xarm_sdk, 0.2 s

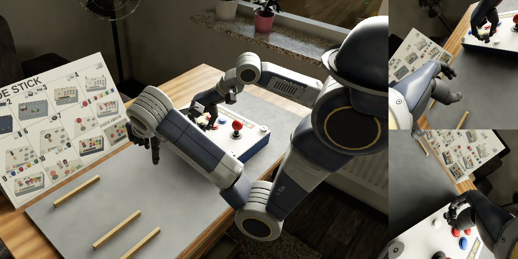R 485 22 98, 0 1 -100, 87 49 0, 16, tips 15 31 124, 24 62 126, 6 61 125, -10 43 56, -22 42 51. L 451 251 161, 0 0 -100, -87 49 0, 45, tips 15 -16 124, 24 -77 125, 6 -77 125, -10 -40 65, -22 -39 59. Base. Camera -35 630 715, 53 -58 -62, -73 -68 2
right.set_servo_cartesian([485.0, 22.1, 98.2, 179.7, -0.2, 119.1])
right.set_gripper_position(141)
right.move_thumb(14.6, 30.8, 124.0)
right.move_index(23.5, 62.2, 125.6)
right.move_middle(6.2, 61.3, 125.5)
right.move_ring(-10.3, 43.0, 56.1)
right.move_little(-21.9, 41.6, 50.7)
left.set_servo_cartesian([451.4, 250.9, 160.9, 179.9, -0.2, -119.5])
left.set_gripper_position(400)
left.move_thumb(15.3, -16.4, 124.4)
left.move_index(23.9, -76.6, 125.3)
left.move_middle(6.2, -76.6, 125.1)
left.move_ring(-10.2, -40.3, 65.5)
left.move_little(-21.6, -38.9, 59.3)
base.move(0.0, 0.0, 0.0)

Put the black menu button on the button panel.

right.set_servo_cartesian([486.4, 21.9, 91.8, 179.7, -0.2, 119.1])
right.set_gripper_position(12)
right.move_thumb(15.6, 41.8, 121.0)
right.move_index(22.5, 56.3, 124.0)
right.move_middle(6.0, 55.4, 123.2)
right.move_ring(-10.6, 42.5, 55.7)
right.move_little(-21.6, 41.6, 50.6)
left.set_servo_cartesian([451.5, 251.1, 160.8, 179.9, -0.2, -119.5])
left.set_gripper_position(396)
left.move_thumb(15.3, -16.5, 124.4)
left.move_index(23.7, -77.0, 125.2)
left.move_ring(-10.0, -40.3, 65.4)
left.move_little(-21.3, -38.9, 59.1)
base.move(-0.1, -0.1, 0.0)
